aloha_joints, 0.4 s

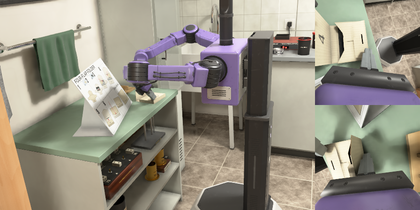R joints 108 25 60 81 107 70 -58, 562 -55 27, -2 31 -95, 99 -14 -6, 0. L joints 102 36 69 100 117 65 -88, 447 11 38, -25 -57 -79, -91 41 -1, 0. Torso joints 651. Base. Camera -295 1541 626, 40 -85 -35, -91 -40 -8
[1.777, 0.635, 1.198, 1.742, 2.034, 1.132, -1.530, 0.00, 1.892, 0.429, 1.045, 1.419, 1.859, 1.215, -1.013, 0.00, 0.651, 0.000, 0.000, 0.000]

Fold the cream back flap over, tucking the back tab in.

[1.769, 0.628, 1.191, 1.737, 2.029, 1.126, -1.530, 0.00, 1.900, 0.450, 1.028, 1.489, 1.811, 1.123, -0.933, 0.00, 0.651, 0.000, 0.000, 0.000]
